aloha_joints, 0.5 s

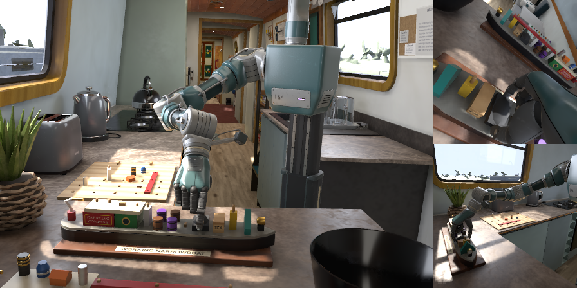R joints 62 21 -71 82 47 -59 28, 628 58 69, 0 3 -100, 85 53 2, 32, tips 15 16 124, 17 80 125, 6 45 63, -10 43 56, -22 42 51. Torso joints 808. Base. Camera 1281 546 419, -80 -56 -21, -57 82 4
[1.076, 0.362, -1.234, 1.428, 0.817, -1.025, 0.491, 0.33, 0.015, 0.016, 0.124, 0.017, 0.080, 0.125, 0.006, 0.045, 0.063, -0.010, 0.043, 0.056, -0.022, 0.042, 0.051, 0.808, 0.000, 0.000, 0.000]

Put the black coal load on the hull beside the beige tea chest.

[1.062, 0.355, -1.239, 1.406, 0.811, -1.005, 0.482, 0.19, 0.017, 0.038, 0.120, 0.017, 0.057, 0.121, 0.006, 0.045, 0.063, -0.010, 0.043, 0.056, -0.022, 0.042, 0.051, 0.808, 0.000, 0.000, 0.000]
